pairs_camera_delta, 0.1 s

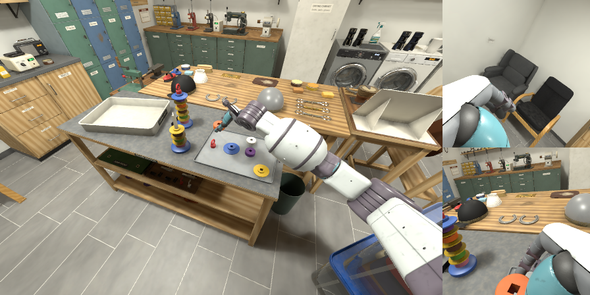R -5 -112 803, -61 40 68, 30 -68 67, 33, tips 21 20 153, 22 93 154, 9 55 79. L -508 -176 276, -52 -11 85, 79 -42 43, 119, tips 21 14 152, 30 -130 154, 6 -130 154. Base. Head -2 45. Camera 688, 0 -71 -70

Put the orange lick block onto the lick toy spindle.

R: position x=-45 y=-25 z=-11 rotation rx=+0.0 ry=-3.9 rz=-3.9 grip=-16 thumb thumb_x=+1 thumb_y=+15 thumb_z=-2 index index_x=+2 index_y=-14 index_z=-2 middle middle_x=+0 middle_y=+0 middle_z=+0 | L: position x=+0 y=+0 z=+0 rotation rx=-0.1 ry=+0.0 rz=+0.0 | base forward=+0 left=+0 turn_left=+0.0
